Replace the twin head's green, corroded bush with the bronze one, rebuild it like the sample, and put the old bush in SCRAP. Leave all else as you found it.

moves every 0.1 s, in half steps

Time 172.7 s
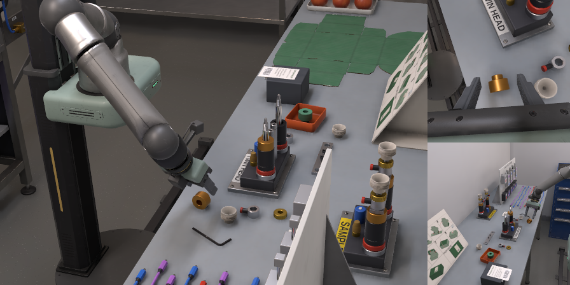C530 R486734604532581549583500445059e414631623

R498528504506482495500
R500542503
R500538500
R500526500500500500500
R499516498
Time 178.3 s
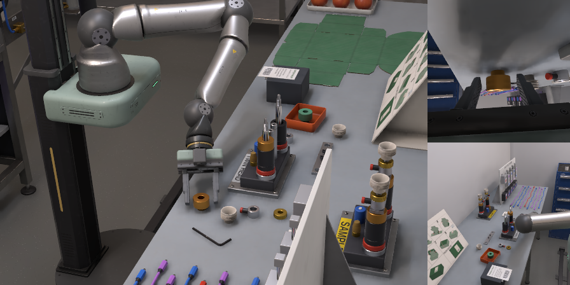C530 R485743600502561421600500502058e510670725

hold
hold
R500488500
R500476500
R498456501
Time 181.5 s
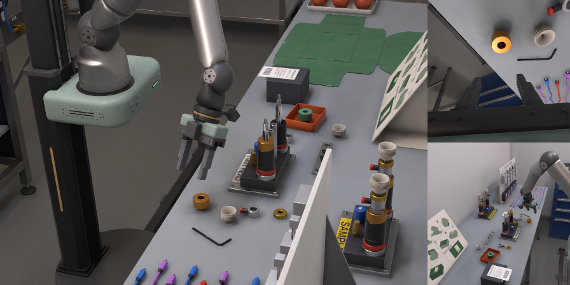C530 R480720600470590467573499432058e474603678

R512464509513510490500
R507478505508506494500
Re487494493
R501500502
hold
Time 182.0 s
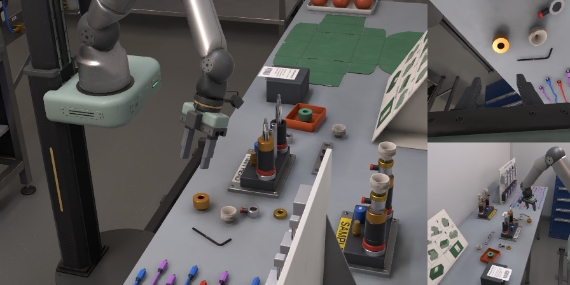C530 R482715601473593474569500428058e468599676

hold
R500510500502502499500
R503520500505506496500
R506530501510514490500
R505538503515522483497
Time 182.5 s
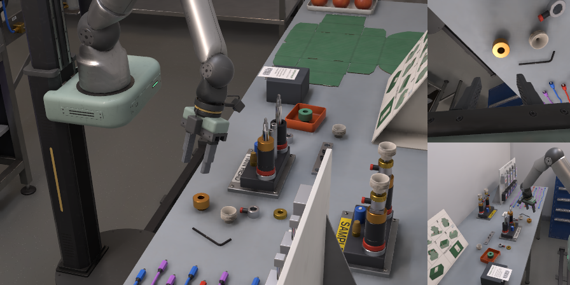C530 R483719602476595479565500424058e468601673

R505544503519530475500
R509548505519534472500
R510544503516532472500
R510540503513526474500
R504530502508518484500
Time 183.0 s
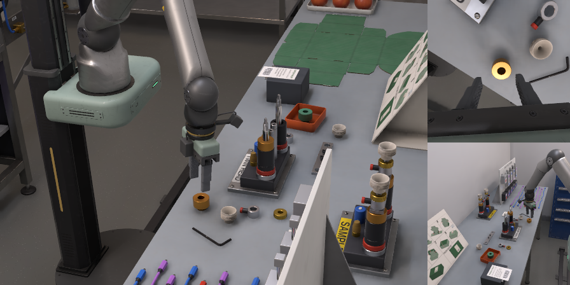C530 R485731602496600498542500409055e462605659

R501522502503508490500
R502512503502502496500
hold
hold
hold
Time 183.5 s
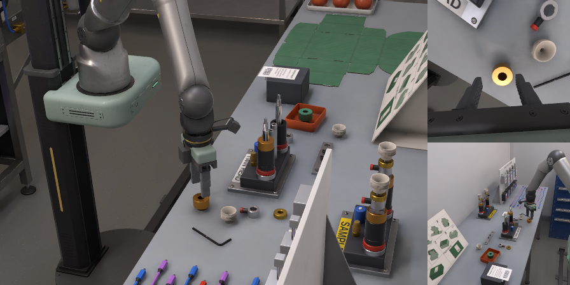C530 R485734603499600500538501408055e461607656

R501512494
R501526492
R501534492
R499536496
R500532497
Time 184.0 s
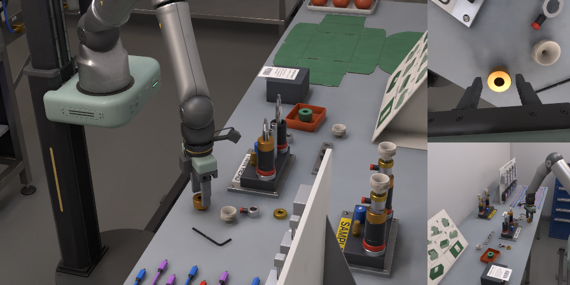C530 R485741601499600500538501408055e462611652

R499522498499502498500
R500510500
R500504500500500500500
hold
R500500500500500500460
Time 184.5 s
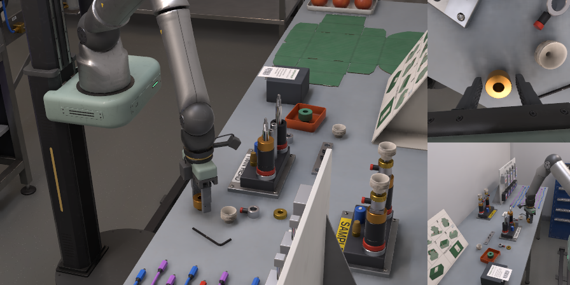C530 R485744601500600500538500407055e463613651

R500500500500500500460
R500500500500500500460
R500500500500500500490
R500500500500500500490
R500500500500500500490
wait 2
R500486500
R501468502
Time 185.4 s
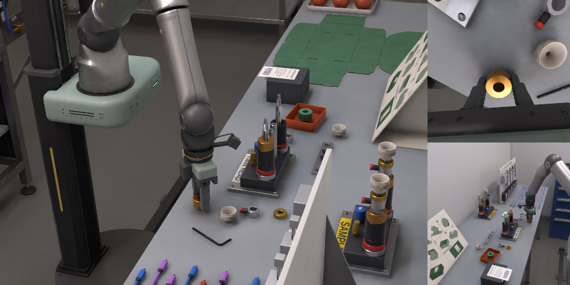C530 R485743601500600500538500407039e463612651

R510444510500504500500
R522424521500508500500
R536418536500516500500
R546420545500524500500
R552426550500526500500
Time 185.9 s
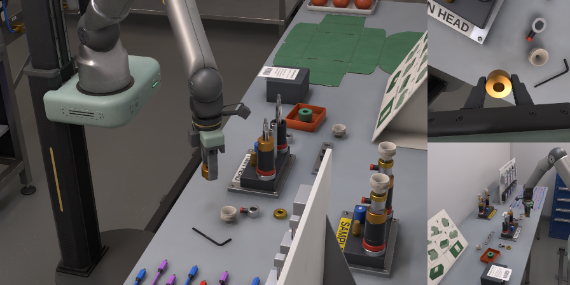C530 R493724608500600500526500404039e461601664

R555430553500526500500e512470567
R557436557500526500500
R559438558500526500500
R560440560500526500500
R563442560500528500500
